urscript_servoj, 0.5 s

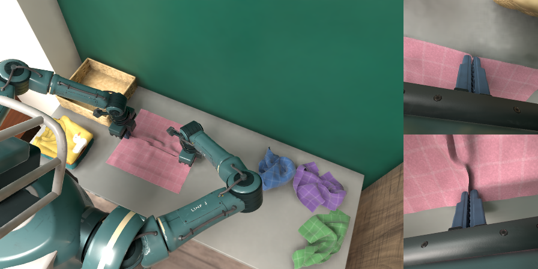R joints 89 42 -116 98 -94 64 -35, 455 -211 793, 0 -1 -100, 100 2 0, 2. L joints 87 19 -113 89 87 -65 -17, 454 54 793, 1 -1 -100, 100 1 1, 2. Torso joints 371. Base. Camera -14 -397 1911, 46 15 -88, 39 -92 5
servoj([1.5552, 0.7345, -2.0193, 1.7023, -1.6471, 1.1251, -0.6057]) # right
rq_move(250) # right
servoj([1.5219, 0.3233, -1.9728, 1.5611, 1.5174, -1.1414, -0.3038]) # left
rq_move(250) # left
set_torso([0.371])
set_base([0.000, 0.000, 0.0000])

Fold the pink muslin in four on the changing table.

servoj([1.6142, 0.7566, -1.9962, 1.7411, -1.6041, 1.1880, -0.6095]) # right
rq_move(255) # right
servoj([1.5933, 0.3408, -1.9604, 1.6027, 1.5755, -1.1782, -0.3065]) # left
rq_move(255) # left
set_torso([0.373])
